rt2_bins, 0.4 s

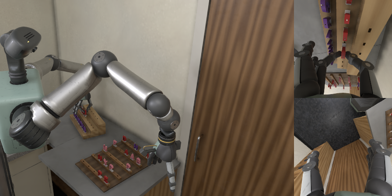R 501 -451 1297, 0 0 -100, 0 100 0, 126, tips 0 -75 145, 23 74 147, 0 74 147, -23 74 147. L 433 643 983, -3 -21 -98, 99 11 -5, 5, tips 0 13 145, 23 -78 145, 0 -10 146, -23 -78 145. Base. Camera 101 -1130 2006, 38 81 -45, 92 -40 5

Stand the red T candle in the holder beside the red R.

0 128 128 128 128 128 128 0 128 128 128 128 128 128 128 128 128 128 128 128 128 128 122 128 128 128 255 128 128 128 128 128 128 128 128 128 128 128 128 128 128 128
